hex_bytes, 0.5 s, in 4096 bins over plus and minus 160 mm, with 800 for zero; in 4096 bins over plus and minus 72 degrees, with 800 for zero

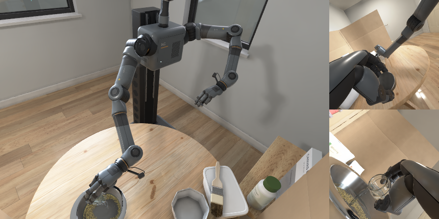R -214 742 314, -57 65 -50, -31 -74 -59, 42, tips 16 16 123, 26 73 125, 6 76 125, -14 43 57. L 258 644 825, -43 90 -11, 63 38 67, 42, tips 17 -16 124, 26 -75 125, 6 -73 124, -14 -42 57. Camera 846, 5 65 76, 100 -8 0

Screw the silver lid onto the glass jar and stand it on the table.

7F780380186D89488CB7A80080080080080080080080080080080080083883F7E464673A90FB74800800800800800800800800800800800800
